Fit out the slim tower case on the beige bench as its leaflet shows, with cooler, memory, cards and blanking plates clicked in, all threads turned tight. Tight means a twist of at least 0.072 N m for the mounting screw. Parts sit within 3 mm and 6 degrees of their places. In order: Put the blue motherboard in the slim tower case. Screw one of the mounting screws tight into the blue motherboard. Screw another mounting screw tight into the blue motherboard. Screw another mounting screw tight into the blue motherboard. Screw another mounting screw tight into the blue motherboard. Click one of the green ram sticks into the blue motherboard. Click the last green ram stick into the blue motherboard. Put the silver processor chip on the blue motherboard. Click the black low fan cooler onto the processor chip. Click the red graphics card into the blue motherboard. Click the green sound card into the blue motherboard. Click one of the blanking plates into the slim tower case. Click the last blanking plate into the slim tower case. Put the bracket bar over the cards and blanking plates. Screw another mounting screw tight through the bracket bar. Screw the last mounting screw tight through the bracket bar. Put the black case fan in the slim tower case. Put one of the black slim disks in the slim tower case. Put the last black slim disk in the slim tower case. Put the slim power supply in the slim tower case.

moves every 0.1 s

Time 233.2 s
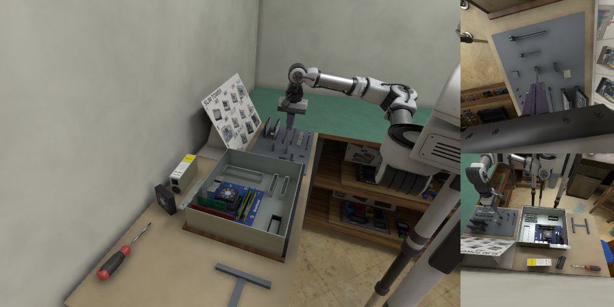C534 R564624481501600500406501534000e648582455

R490451490e490457493
R481457481
R470473471
R463489464
R460498460e469495509
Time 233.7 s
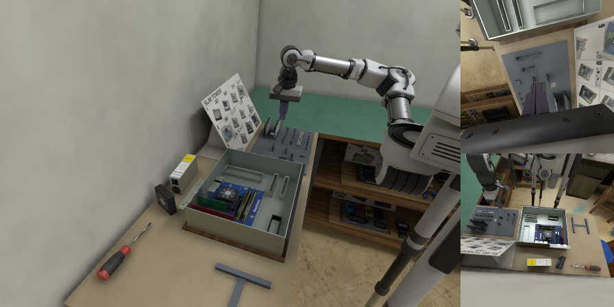C534 R550608468501600500406501535000e639567454

R460500461e466499510
R460500461
R460500460500500500500
R460500460
R460500461
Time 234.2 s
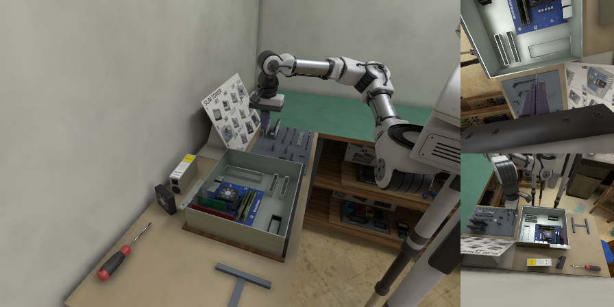C534 R530608446501600501406501535000e619564457

R460500461
R460500460
R460500460e452499497
R460500461
R460500461499500500500
